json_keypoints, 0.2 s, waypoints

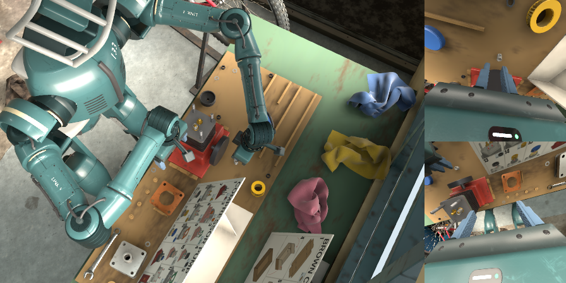R 350 -51 249, 1 5 -100, -10 -99 -6, 88. L 488 99 86, -25 1 -97, -2 -100 -1, 25. Base. Camera 750 -527 1696, -20 35 -91, 87 48 -1
{"right": {"points": [348.8, -57.4, 368.7, 355.5, 3.0, 251.9, 344.2, -104.6, 245.9]}, "left": {"points": [518.1, 97.4, 202.0, 487.3, 76.4, 85.8, 488.1, 120.9, 86.1]}, "base": [0.0, 0.0, 0.000]}

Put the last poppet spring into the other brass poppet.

{"right": {"points": [346.5, -119.9, 308.4, 390.7, -70.3, 192.9, 305.0, -147.9, 184.9]}, "left": {"points": [520.0, 90.5, 193.0, 488.6, 69.4, 77.1, 489.4, 113.1, 77.2]}, "base": [0.0, -0.2, 0.000]}
